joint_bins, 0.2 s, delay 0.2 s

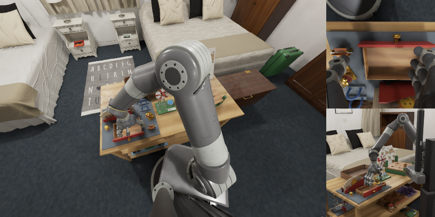R joints -44 32 31 115 -37 46 -39, 225 452 117, 0 -1 -100, -46 89 -1, 139, tips 0 -82 176, 30 80 178, 0 80 178, -30 80 178. Torso joints 783. Camera 7 174 837, 51 13 -85, 25 -97 0

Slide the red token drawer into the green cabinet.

124 135 127 118 125 132 126 233 128 128 128 128 128 128 128 128 128 128 128 128 128
